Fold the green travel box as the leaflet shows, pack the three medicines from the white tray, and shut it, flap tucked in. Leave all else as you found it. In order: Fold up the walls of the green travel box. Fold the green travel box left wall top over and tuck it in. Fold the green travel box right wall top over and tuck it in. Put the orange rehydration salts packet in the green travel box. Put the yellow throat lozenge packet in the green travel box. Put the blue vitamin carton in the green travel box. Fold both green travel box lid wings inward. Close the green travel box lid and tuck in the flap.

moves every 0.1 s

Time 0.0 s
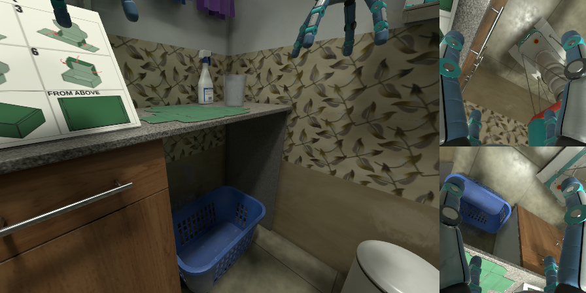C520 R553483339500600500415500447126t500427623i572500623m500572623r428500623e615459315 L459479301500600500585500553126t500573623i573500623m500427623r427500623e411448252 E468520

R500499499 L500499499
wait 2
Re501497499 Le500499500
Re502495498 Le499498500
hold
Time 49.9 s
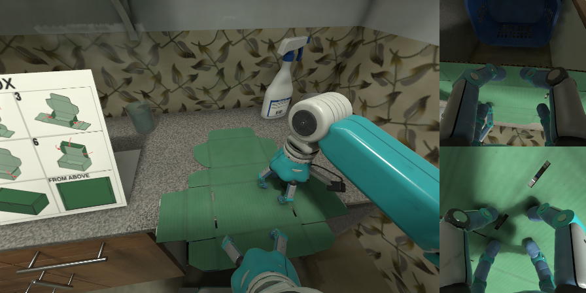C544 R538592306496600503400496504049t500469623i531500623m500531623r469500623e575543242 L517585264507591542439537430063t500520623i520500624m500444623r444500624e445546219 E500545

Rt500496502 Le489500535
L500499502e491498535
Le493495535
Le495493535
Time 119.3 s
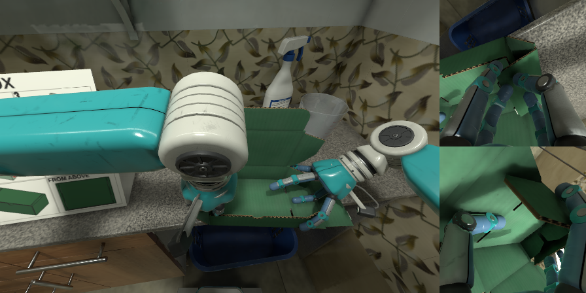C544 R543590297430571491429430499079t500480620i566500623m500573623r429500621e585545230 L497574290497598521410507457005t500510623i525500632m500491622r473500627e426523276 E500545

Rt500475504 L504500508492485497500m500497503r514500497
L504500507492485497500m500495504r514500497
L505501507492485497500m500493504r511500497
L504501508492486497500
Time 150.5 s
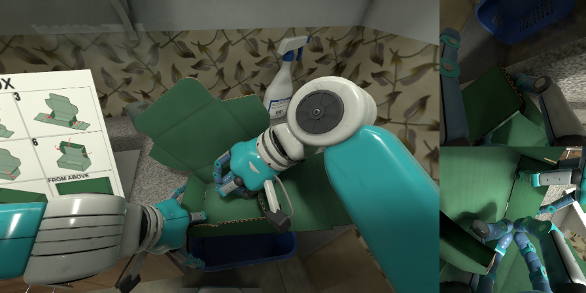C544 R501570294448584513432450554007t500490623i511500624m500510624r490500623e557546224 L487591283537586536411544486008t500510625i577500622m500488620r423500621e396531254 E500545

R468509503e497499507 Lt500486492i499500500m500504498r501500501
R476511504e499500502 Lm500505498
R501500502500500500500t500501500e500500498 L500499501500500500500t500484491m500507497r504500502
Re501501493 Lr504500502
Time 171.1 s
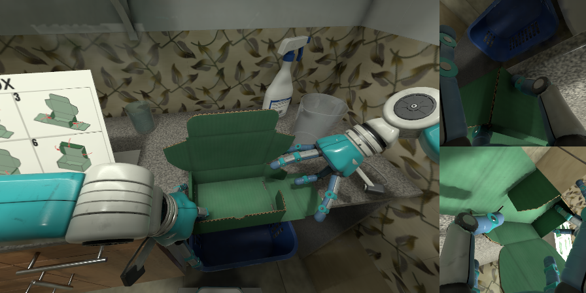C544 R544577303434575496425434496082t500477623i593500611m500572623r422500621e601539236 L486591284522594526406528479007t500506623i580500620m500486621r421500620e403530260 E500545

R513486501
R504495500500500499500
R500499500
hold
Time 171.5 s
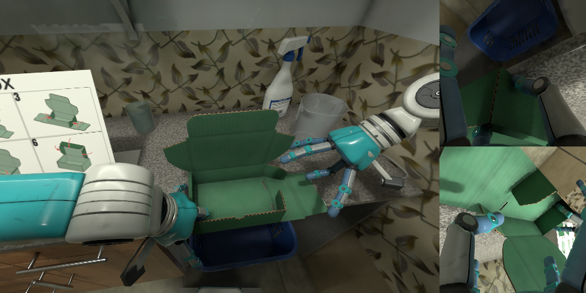C544 R547574303437577497423437497082t500477623i593500611m500572623r422500621e602538236 L486591284522594526406528479007t500506623i580500620m500486621r421500620e403530260 E500545

Rt500509500i495500504m500499499r506500503
Rt500513499i486500509m500490502r510500503
Rt500512500i483500510m500481505r519500506
Ri482500509m500481504r519500505
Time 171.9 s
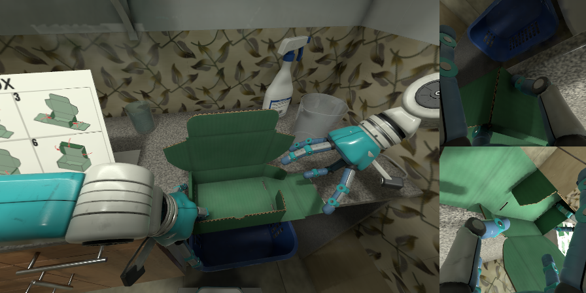C544 R547574303437577497423436497068t500486623i586500616m500568624r429500623e602538236 L486591284522594526406528479007t500506623i580500620m500486621r421500620e403530260 E500545

Rt500502500i482500508m500481503r519500504
Ri481500506m500480501r519500502
Ri481500505m500481500r519500501
Ri481500504m500482499r519500500
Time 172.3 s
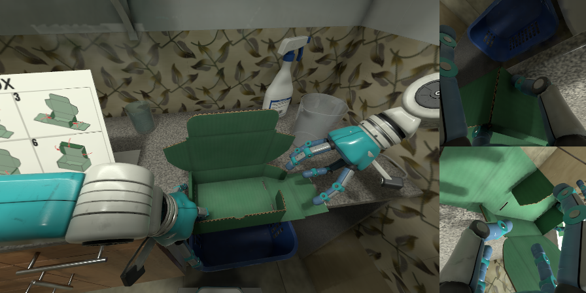C544 R547574303437577497423436497038t500490623i562500626m500542628r454500628e602538236 L486591284522594526406528479007t500506623i580500620m500486621r421500620e403530260 E500545

Ri481500502m500484499r518500499
Ri481500501m500485498r516500498
Ri481500499m500486498r515500498
Ri483500499m500486497r514500498
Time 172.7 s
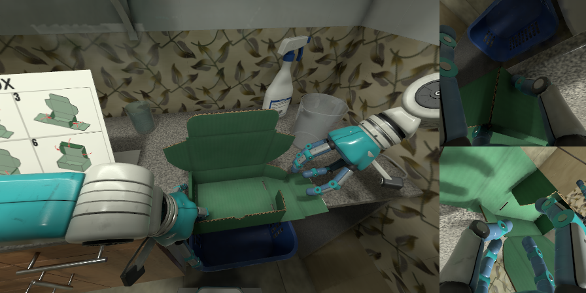C544 R547574303437577497423436497021t500490623i540500628m500524626r473500627e602538236 L486591284522594526406528479007t500506623i580500620m500486621r421500620e403530260 E500545

Ri485500499m500487497r513500498
R498498499500501499500i486500499m500490498r513500497
R491494496499506497500i487500498
R481490492497512496500i487500497
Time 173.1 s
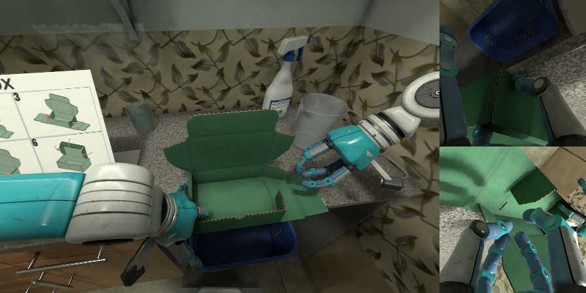C544 R546573303438579499421438500008t500490623i524500626m500512624r487500624e602539235 L486591284522594526406527479007t500506623i580500620m500486621r421500620e403530260 E500545

R469491492496515497500i487500497m500498499
R460495494496515499500
R455498495496514499500
R453499495496514499500i497500499e464511496
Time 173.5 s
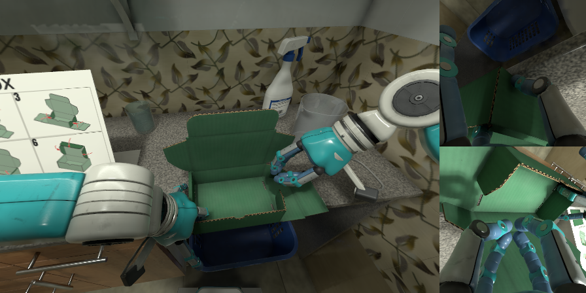C544 R529571300441581508422441521007t500490623i512500624m500510623r489500623e592543233 L486591284522594526406528479007t500506623i580500620m500486621r421500620e403530260 E500545

R452499495496514500500e461510495
R453500495496514500500e462507495
R453500495496514500500e462504495
R454500495497513500500e462502496
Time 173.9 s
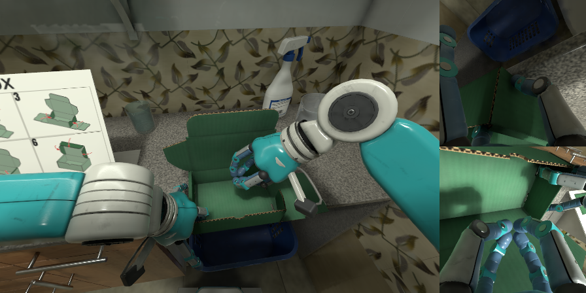C544 R508571299444581515429443541006t500490623i510500623m500510623r490500623e574546231 L486591284522594526406527479007t500506623i580500620m500486621r421500620e403530260 E500545

R460501496498509500500e469500498
R467504497499505500500e476499500
R474506499e482499501
R479506499
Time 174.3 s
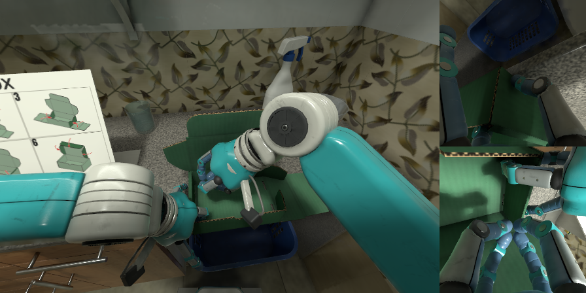C544 R493573298446582519433444549006t500490623i510500623m500510623r490500623e563546231 L486591284522594526406527479007t500506623i580500620m500486621r421500620e403530260 E500545

R484507498500500500500
R489507499
R494504499
hold
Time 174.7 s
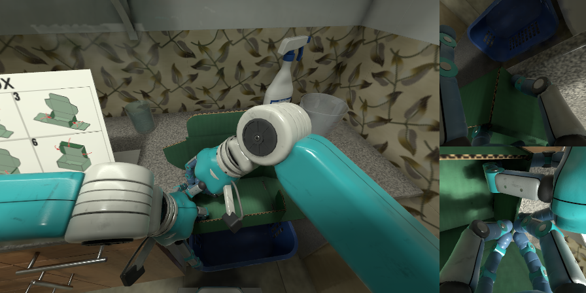C544 R488576298446582519433444549006t500490623i510500623m500510623r490500623e560545231 L486591284522594526406528479007t500506623i580500620m500486621r421500620e403530260 E500545

hold
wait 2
R501502500
R501505500
R500505500
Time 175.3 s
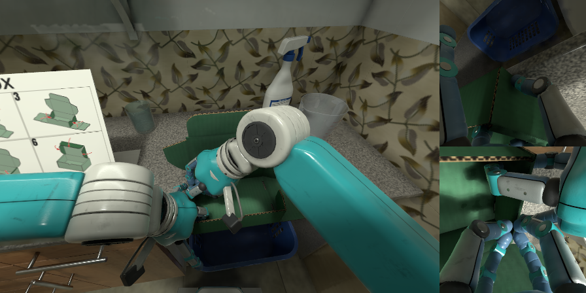C544 R488577298446582519433444549006t500490623i510500623m500510623r490500623e560545231 L486591284522594526406528479007t500506623i580500620m500486621r421500620e403530260 E500545

R499504500
R499504499
R499504499i502500502
R500504500i504500503
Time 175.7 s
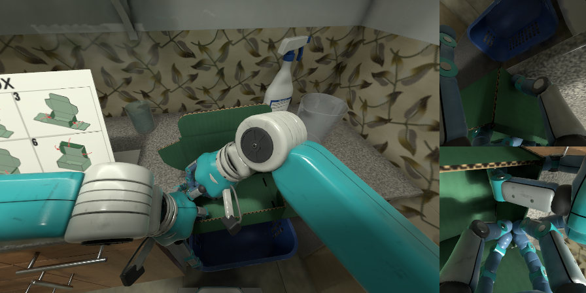C544 R488579298445582519433444549006t500490623i508500622m500510623r490500623e560545231 L486591284522594526406527479006t500506623i580500620m500487620r421500620e403530260 E500545

R500504500i505500504 Lt500496498i499500500
R500504500i507500504 Lm500507496
Ri505500502 Lm500506497
Ri504500500 Li499500500m500508496r501500501
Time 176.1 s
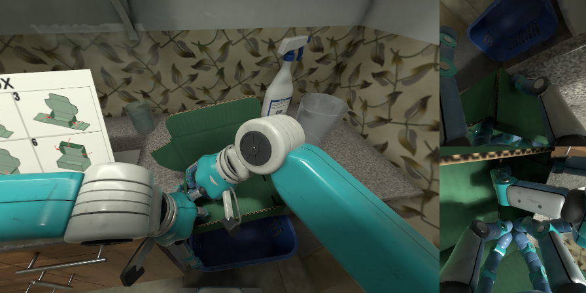C544 R488580298446582519433444549007t500490623i511500625m500510623r490500623e560545231 L486591284522594526406527478006t500507624i579500620m500487620r421500620e403530260 E500545

Ri503500498 Lt500494497i498500501m500510495r502500501
R500497500 Lt500492496m500512493r503500502
R504487500i501500498 Lt500491495i498500501m500514492
R510477500i499500499 Lt500493496i498500501m500512493r503500502
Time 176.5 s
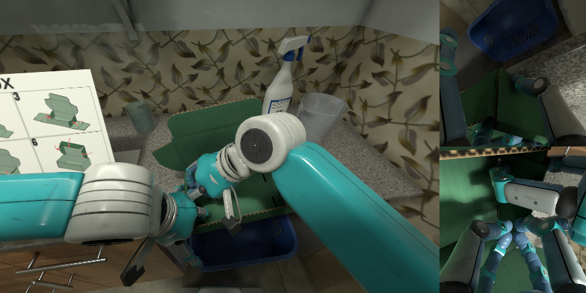C544 R488578298446582519433444549007t500490623i513500622m500510623r490500623e561545231 L486591284522594526406528479005t500506623i577500621m500488620r422500621e403530260 E500545

R519476500500498500500i498500500 L500499499500499502500t500496498m500508496
R528479501501494499500i498500501 L500499499500498503500i500500501m500505497r501500500
R539484503502491499500 L501499500500498503500i502500499r499500499
R546487504502488499500e533499507 L501499500499498503500t500496498m500506497r498500499
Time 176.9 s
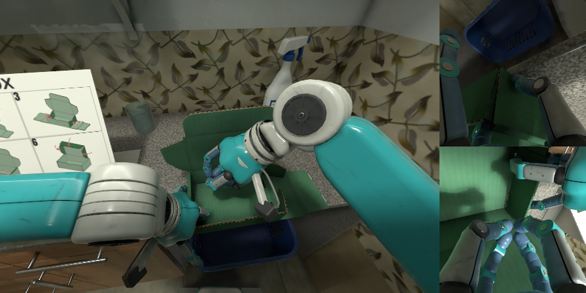C544 R500569299445582516429444543007t500490623i511500623m500510623r490500623e569546233 L486591284518595527406524476007t500506623i577500622m500486620r424500622e405531260 E500545

R549489504501487499500e535497508 L500499500499497503500i502500499r497500499
R550489505502487499500e537495508 L500499499500497502500
R550491505502487500500e537493507
R548494505502486500500e535491506
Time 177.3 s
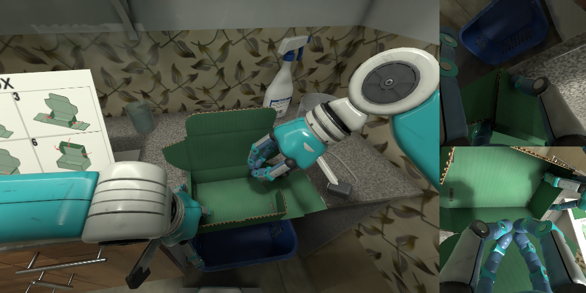C544 R522565300444582507421444526007t500490623i510500623m500510623r490500623e585543236 L486591284514595527406521473006t500506623i579500620m500486620r421500621e407531260 E500545

R546501507504485502500e533490505
R545507509505484503500e530490503
R545511509505483504500
R540510508504484504500
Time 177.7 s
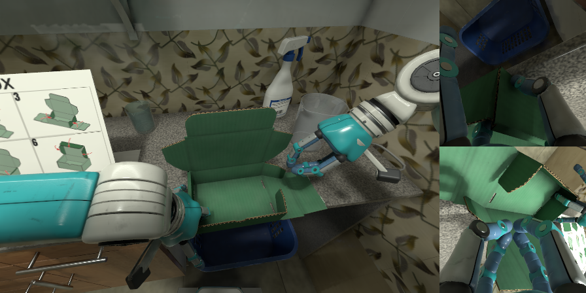C544 R542568304440580498420440503007t500490623i510500623m500510623r490500623e599539238 L486591284514595527406521473006t500506623i579500620m500486620r421500621e407531260 E500545

R524506505503491502500 L500499500
R508501501501497501500
hold
hold
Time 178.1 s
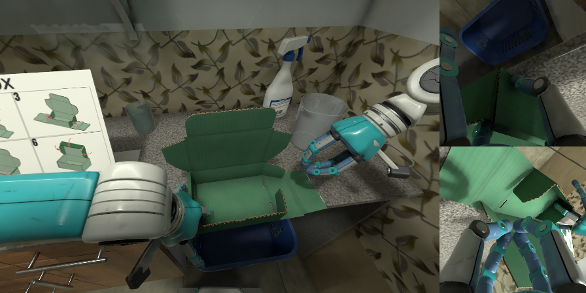C544 R549570305438578494422438495007t500490623i510500623m500510623r490500623e602537239 L486591284514595527406521473006t500506623i579500620m500486620r421500621e407531260 E500545

R500499500t500491500i508500500m500508500r492500500
Rt500487500
Ri515500504m500513503r486500504
Ri518500505m500518505r482500505
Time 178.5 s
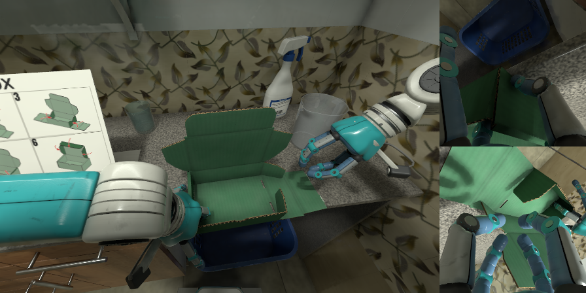C544 R549570305438578494422438495024t500479623i518500623m500517623r482500624e602537239 L486591284514595527406521473006t500506623i579500620m500486620r421500621e407531260 E500545

Ri519500504m500518504r481500504
Ri519500503m500519503r481500503
Ri519500501m500519501r481500501
Ri519500500m500519500r480500500
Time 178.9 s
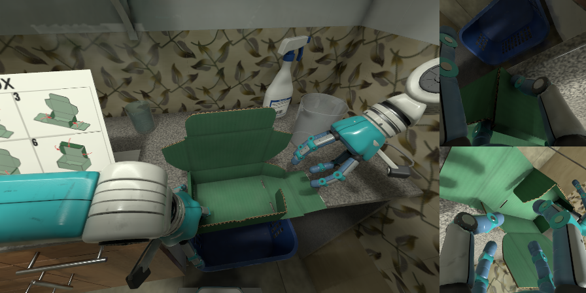C544 R549570305438578494422438495050t500477623i542500629m500541628r458500629e602537239 L486591284514595527406521473006t500506623i579500620m500486620r421500621e407531260 E500545

Ri520500498m500519499r480500498
Ri520500497m500519497r480500497
Ri519500496m500519497r481500496
Ri519500494m500515497r481500494
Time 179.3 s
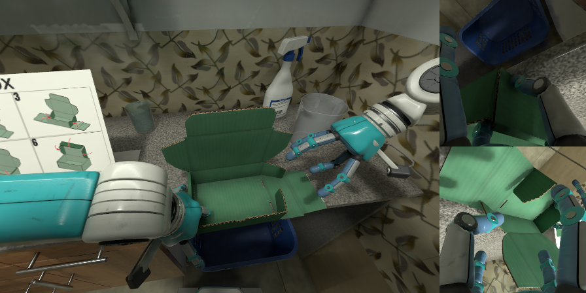C544 R549570305438578494422438495070t500477623i562500626m500560626r438500627e602537239 L486591284514595527406521473006t500506623i579500620m500486620r421500621e407531260 E500545

Ri519500493m500511498r481500493
R498502499i518500492m500508498r485500493
R496505499500499501500i518500490r490500495
R495507499500499502500i514500491
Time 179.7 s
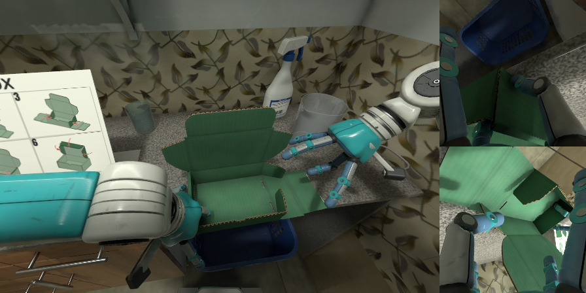C544 R548572305437578494422437494082t500477623i586500616m500572624r418500619e602537239 L486591284514595527406521473006t500506623i579500620m500486620r421500621e407531260 E500545

R494506499500499503500i511500491
R494506499499499503500i509500492
R495506499
R495506499500499502500
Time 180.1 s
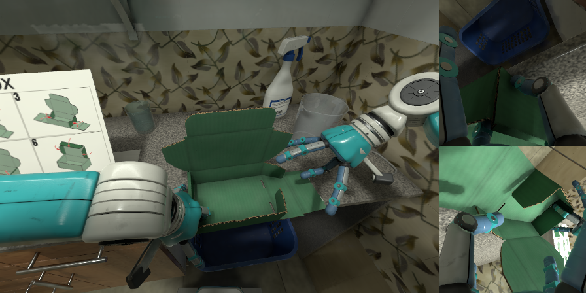C544 R545575304435575492425434494082t500477623i596500608m500573624r417500618e600538239 L486591284514595527406521473006t500506623i579500620m500486620r421500621e407531260 E500545

R495506499500499503500
R495506499
R494507499500500502500
R491509498500499502500
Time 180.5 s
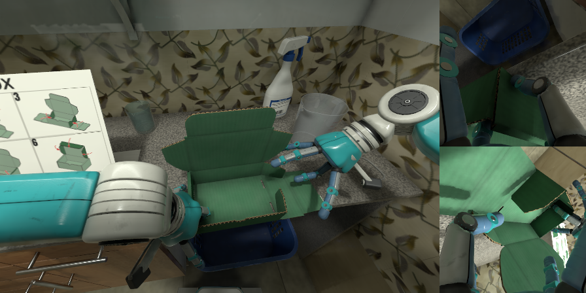C544 R542579304432573491427432493082t500477623i596500608m500573624r417500618e598539239 L486591284514595527406521473006t500506623i579500620m500486620r421500621e407531260 E500545

R488511498500499502500
R486512499500500502500
R486512498499500502500
R488510498
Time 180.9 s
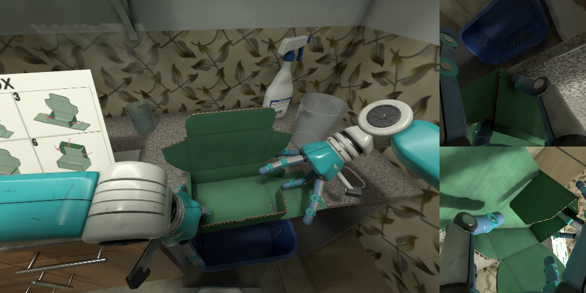C544 R536584303430571490429429494082t500477623i596500608m500573624r417500618e594540239 L486591284514595527406521473006t500506623i579500620m500486620r421500621e407531260 E500545

R489508498
R491507498
R492507498
R492507498
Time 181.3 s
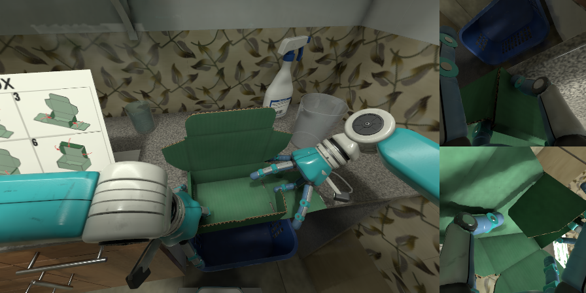C544 R532588303430571490429429494082t500477623i596500608m500573624r417500618e591541239 L486591284514595527406521473006t500506623i579500620m500486620r421500621e407531260 E500545

R492507499
R495504499
Rt500498501
Rt500495502
Rt500492503
Rt500490503i495500504r506500503
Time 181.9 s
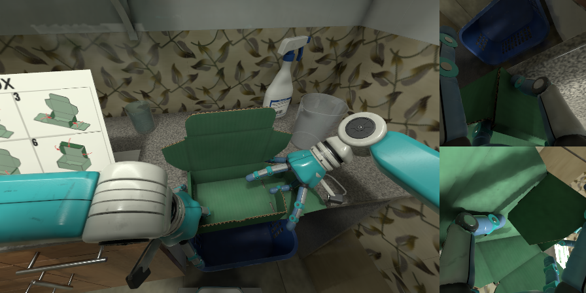C544 R531590303430571490429430493080t500479622i596500608m500573624r417500618e590541240 L486591284514595527406521473006t500506623i579500620m500486620r421500621e407531260 E500545

Rt500488503i486500510r508500503
Rt500487503i483500511r515500506
Rt500486503i483500510r515500505
Ri482500508r514500504
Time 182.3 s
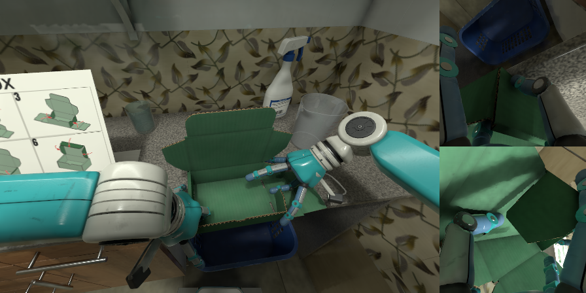C544 R530589303430571491430429493082t500477623i582500618m500573624r430500623e590541240 L486591284514595527406521473006t500506623i579500620m500486620r421500621e407531260 E500545

Ri482500507r511500502
Rt500488504i481500507r509500501
R501502499500501500500t500489504i481500507r509500501
Rt500491504i481500506r511500501
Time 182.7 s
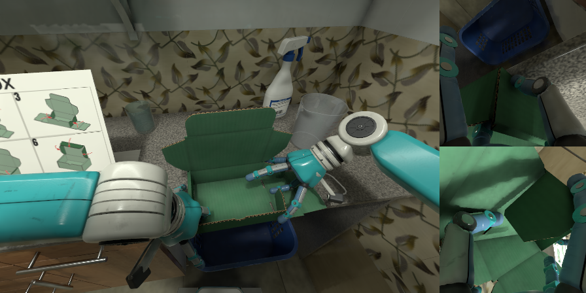C544 R530589303430571491430429493083t500476623i576500620m500573624r438500625e590541240 L486591284514595527406521473006t500506623i579500620m500486620r421500621e407531260 E500545

Rt500496502i481500506r514500502
Rt500500499i481500506
R500503499t500503496i481500505r514500501
hold
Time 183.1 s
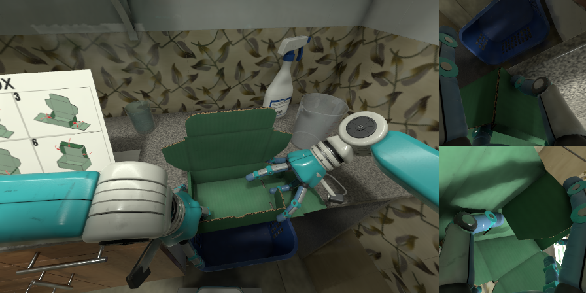C544 R531589303430571491429429493082t500477623i574500621m500573624r439500625e590541239 L486591284514595527406521473006t500506623i579500620m500486620r421500621e407531260 E500545

Rt500501500 Lt500497499m500505498
Rt500498502 Lt500499499m500502499
Rt500498503 Lt500501500m500499500
Rr515500502 Lt500502500m500498500
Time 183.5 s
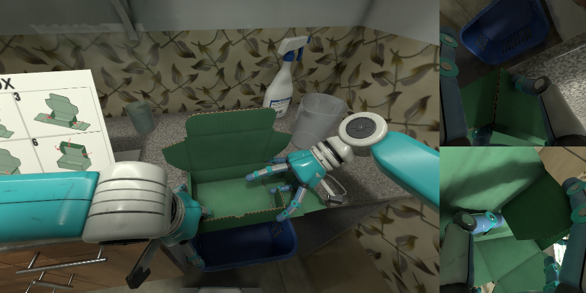C544 R530589303430571491430429493082t500478622i573500621m500573624r439500624e590542240 L486591284514595527406521473009t500507623i579500620m500485621r421500621e407531260 E500545

L500499500500500501500
Rt500501499i484500504 L500497502503499501500
L500495504505498501500
L500494504506498502500m500502499
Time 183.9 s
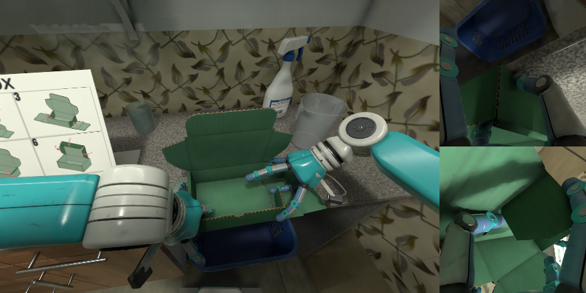C544 R530589303430571491430429493081t500479622i572500621m500573624r438500624e590542239 L486590285512594532406521472013t500509624i579500620m500482621r421500621e408532260 E500545

Rt500498501 L500494504507498503500
L501494503508498503500t500499499m500503499
L501493502508499504500
L501492502508499504500
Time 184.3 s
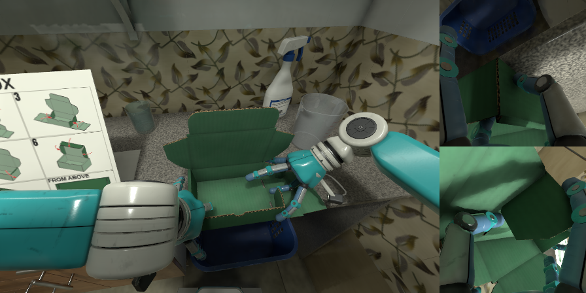C544 R530589303430571491430429494082t500478622i572500621m500573624r438500624e590542239 L486587286506590543406519473014t500510624i579500620m500483621r421500621e410533260 E500545

Rt500501499 L501493502508499504500t500498499m500504498
Rt500503498
L500498500t500497499m500504498
Rt500498501 L500498500m500504498
Rt500497502 Lt500496498
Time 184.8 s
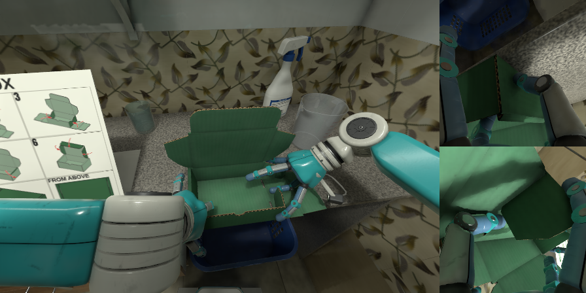C544 R530589303430571491430429494080t500479622i572500621m500573624r438500624e590542239 L486586287504588548405518473013t500510624i579500620m500483621r421500621e412533260 E500545

Lm500508500r493500495
Lr488500492
Rt500501500 Lr487500491
Rt500502499 Lt500496498r489500492
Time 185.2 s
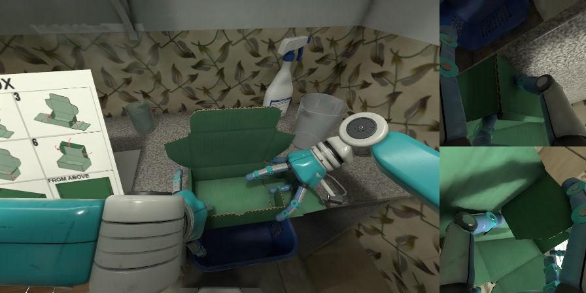C544 R530589303430571491430429494081t500478623i572500621m500573624r438500624e590542239 L486586287504588548405519473010t500510624i579500620m500487623r411500614e412533260 E500545

Lm500504499
Rt500498501
hold
hold
Rt500499500
Rt500501499
Rt500502497
Rt500499501
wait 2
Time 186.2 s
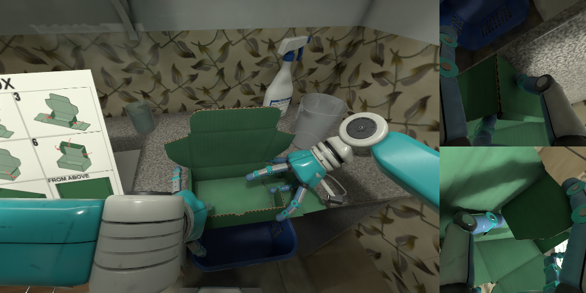C544 R530589303430571491430429494082t500478623i572500621m500573624r438500624e590542239 L486586287504588548405519473009t500510624i579500620m500487623r406500610e412533260 E500545

L500500500500503502500
Rt500500499 L500501500501506504500
Rt500502497 L500501500501507504500
L500501500500507504500
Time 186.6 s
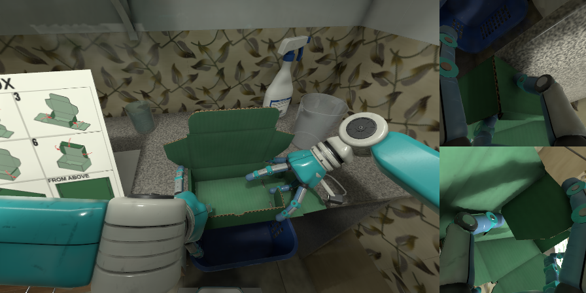C544 R530589303430571491430429494081t500478622i572500621m500573624r438500624e590542239 L486587287503587548403515480009t500509624i579500620m500487623r406500610e412532262 E500545

Rt500498501 L500501499500507504500
L500501499500507504500
L500501500500508504500
Rt500499501 L500501500500507504500
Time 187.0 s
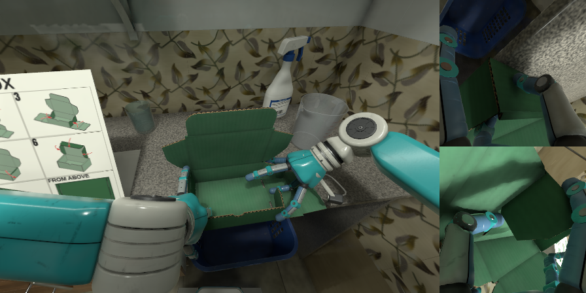C544 R530589303430571491430429494082t500478622i572500621m500573624r438500624e590542239 L486588287503588548401508492009t500509624i579500620m500487623r406500610e413531264 E500545

Rt500501500 L500500499500504502500
Rt500503499 L500500499
hold
Rt500498501
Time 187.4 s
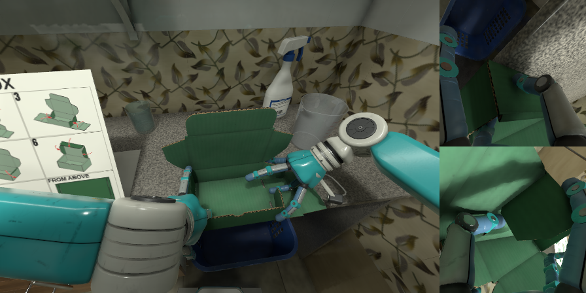C544 R530589303430571491430429494080t500480622i572500621m500573624r438500624e590542239 L486588287503588548400507495008t500509623i579500620m500487623r406500610e412530264 E500545

Lm500509498
Lm500510498
hold
Rt500500499
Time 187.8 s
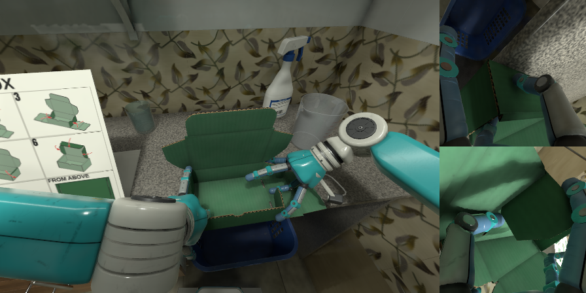C544 R530589303430570491430429494081t500478623i572500621m500573624r438500624e590542239 L486588287503588548400507495006t500509623i579500620m500490624r406500610e412530264 E500545

Rt500502498 Lt500496498
hold
Rt500498501
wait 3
Rt500501500 Lr505500504
Rt500503499 Lr515500510
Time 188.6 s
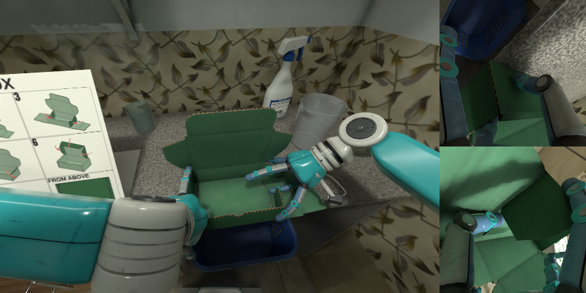C544 R530589303430571491430429494081t500478622i572500621m500573624r438500624e590542239 L486588287503588548400507495006t500509623i579500620m500490624r408500611e412530264 E500545

Lr517500511
Rt500498501 Lr518500510
Lr518500508
Lr519500507
Lr519500507
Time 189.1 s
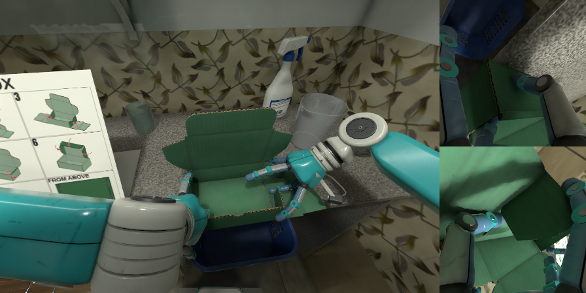C544 R530589303430570491430429494081t500478623i572500621m500573624r438500624e590542239 L486588287503587549400507495006t500509623i579500620m500490624r421500620e413530264 E500545

Rt500500499 Lr519500507
Rt500502498 Lr519500507
hold
Rt500498501
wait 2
Rt500499501 L500502500498500500500
Rt500501500 L500503500497500500500
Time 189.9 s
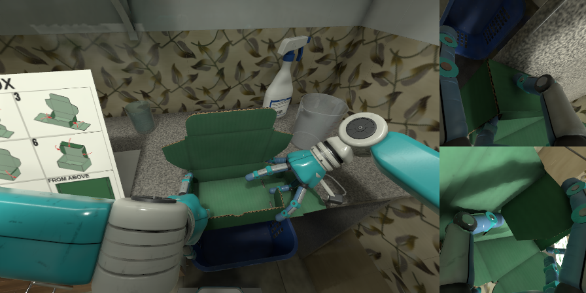C544 R530589303430571491430429494082t500478622i572500621m500573624r438500624e590542239 L486588287503587548400507495005t500509624i579500620m500491624r421500620e413530265 E500545

Rt500503499 L499504500496500500500
L499506500495500500500
Rt500498501 L499507500495500499500
L498508500495499499500m500505498
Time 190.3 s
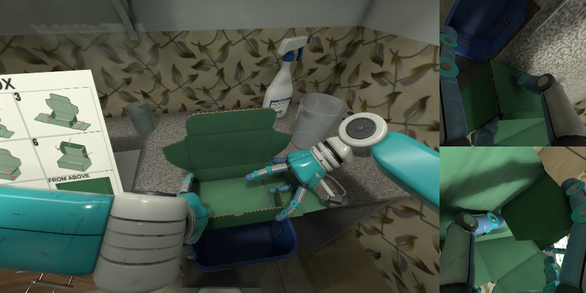C544 R530589303430571491430429494081t500479622i572500621m500573624r438500624e590542240 L487588287505589546400507496005t500511624i579500620m500492623r420500619e412530265 E500545

Lt500494497m500504498
Lm500505498
Rt500500499
Rt500502498
